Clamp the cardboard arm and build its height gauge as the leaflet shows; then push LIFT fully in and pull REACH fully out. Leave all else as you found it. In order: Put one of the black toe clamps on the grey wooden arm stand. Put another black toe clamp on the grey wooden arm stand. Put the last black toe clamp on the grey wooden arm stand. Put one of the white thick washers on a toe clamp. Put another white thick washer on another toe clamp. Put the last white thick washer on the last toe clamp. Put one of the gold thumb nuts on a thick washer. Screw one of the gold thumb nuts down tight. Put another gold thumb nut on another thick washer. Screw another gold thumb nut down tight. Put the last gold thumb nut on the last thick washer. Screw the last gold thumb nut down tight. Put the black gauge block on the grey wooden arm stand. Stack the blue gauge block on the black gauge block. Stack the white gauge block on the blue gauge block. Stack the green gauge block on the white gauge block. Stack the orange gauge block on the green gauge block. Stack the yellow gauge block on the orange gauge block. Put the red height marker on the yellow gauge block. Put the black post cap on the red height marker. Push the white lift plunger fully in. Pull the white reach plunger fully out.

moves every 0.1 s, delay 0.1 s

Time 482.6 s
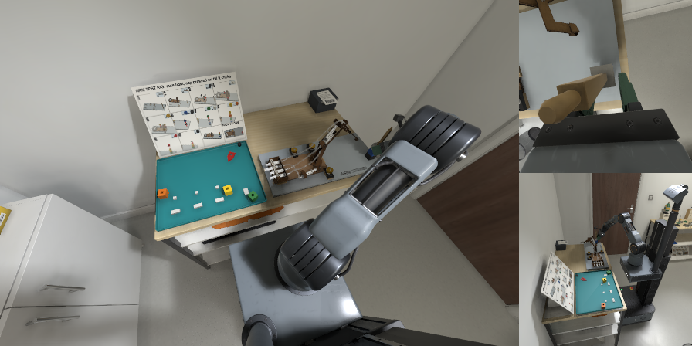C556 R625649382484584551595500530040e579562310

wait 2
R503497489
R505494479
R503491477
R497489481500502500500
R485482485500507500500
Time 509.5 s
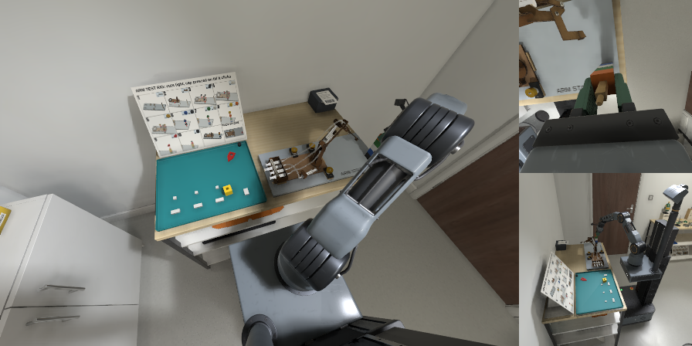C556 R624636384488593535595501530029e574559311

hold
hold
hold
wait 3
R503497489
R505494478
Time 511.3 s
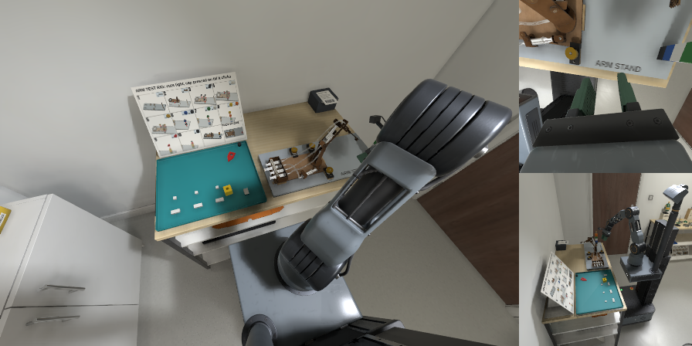C556 R590636358475591531578500562037e554540293

R436508488501482502500
R437508489501482502500
R436508490501481502500
R436508490501481502500
R437508491501480502500
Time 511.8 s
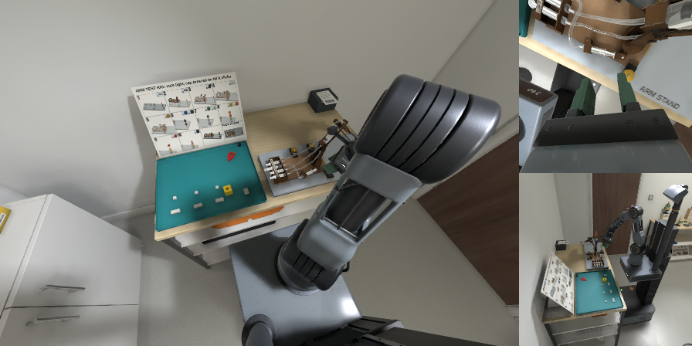C556 R558640351463590523554500584037e543536287

R436509492501479503500
R436509494501478503500
R438509495501477503500
R438509496501475503500
R438510496500473504500
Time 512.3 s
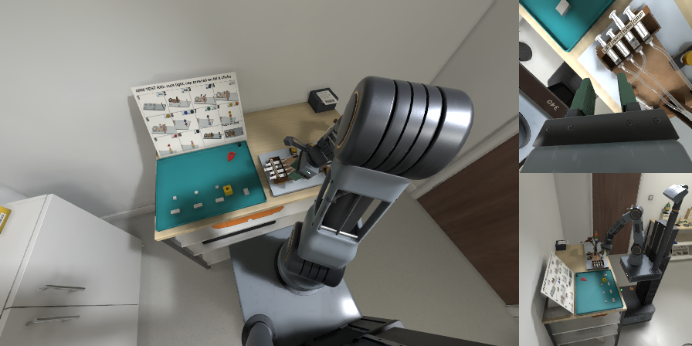C556 R528644347454588510522500598037e537536288

R438511496500471504500
R439511496500471504500
R438511495500475504500
R439511495499481503500
R441511493500488502500
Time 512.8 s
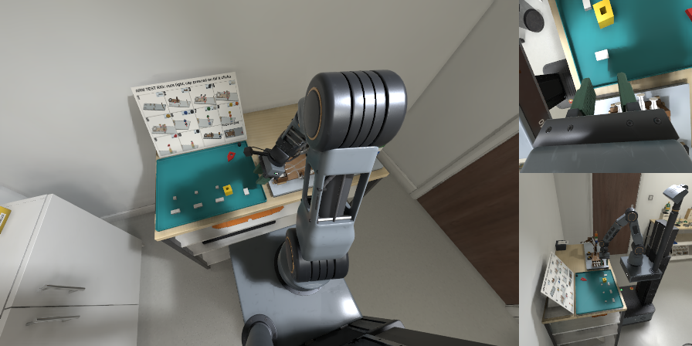C556 R496650343450586486474500597037e529540300

R447510493500493501500
R459507494
R473504496500499501500
R486502498
hold
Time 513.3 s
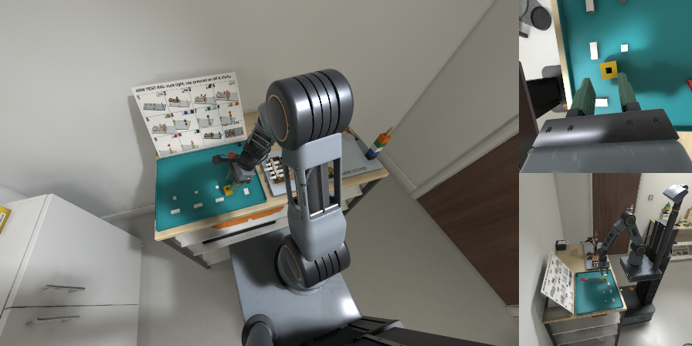C556 R473654339451585479462500592037e518543305

hold
hold
R500507502
R500516503
R500522503
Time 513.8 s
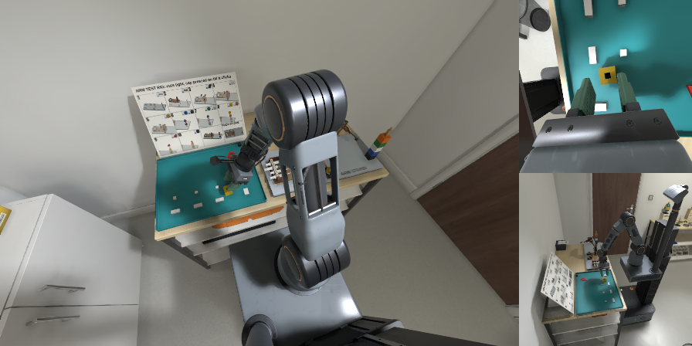C556 R471656340451585480461500592037e517544306

R500522502
R500518501
R500513500
R500507500
hold
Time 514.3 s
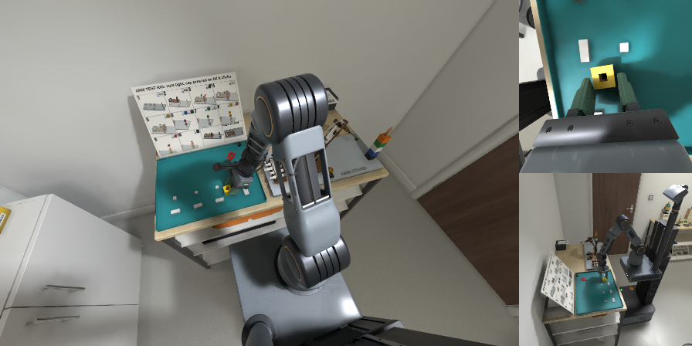C556 R471666340451585479462500592037e513550314

hold
R500499500500499500463
hold
R500500500500500500500
hold
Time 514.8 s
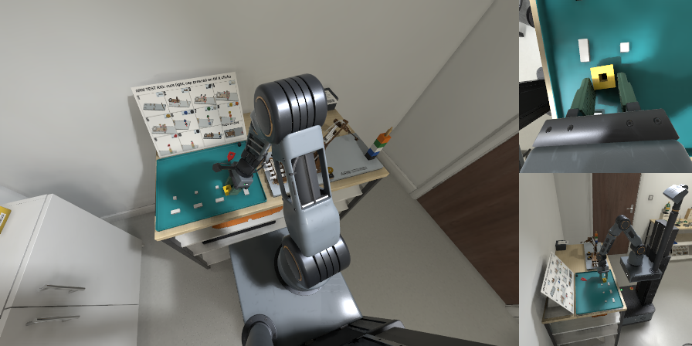C556 R471666340451585479461500592037e513550314

hold
hold
hold
hold
R500490500
R502479501
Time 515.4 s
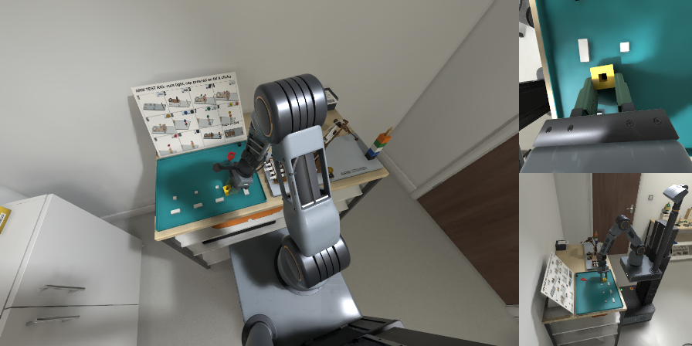C556 R471665340451585479461500592029e514549313

R509475502500503500500
R519476504500506500500
R533475507500511500500
R545473509500517500500
R552473510499520500500
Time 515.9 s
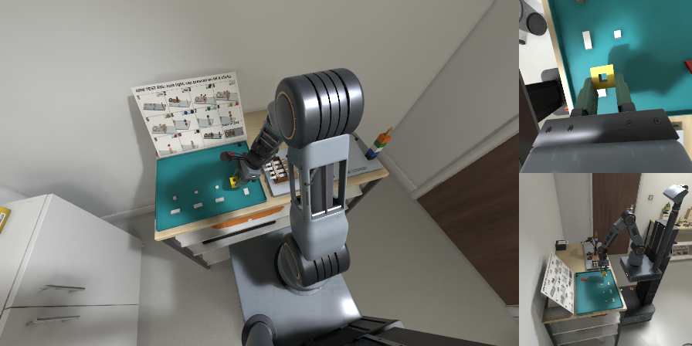C556 R482652343449585486473500596029e521543305

R555475511499522500500
R556476512500522499500
R557477512500522499500
R558477512500522500500
R558478512499523500500
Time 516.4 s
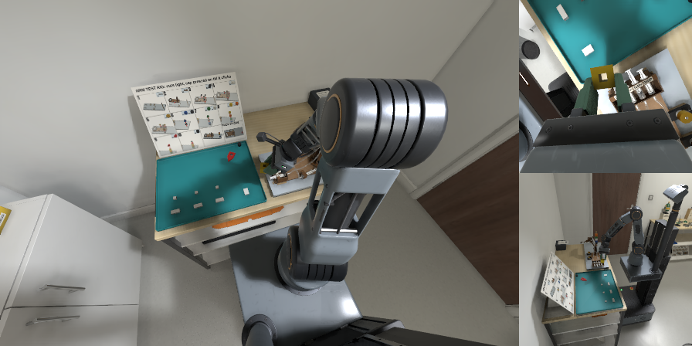C556 R511639350447584507512500599029e533536289

R558478512499523499500
R559479512500524499500
R559480512500526499500
R559480512500528500500
R559481513500529500500
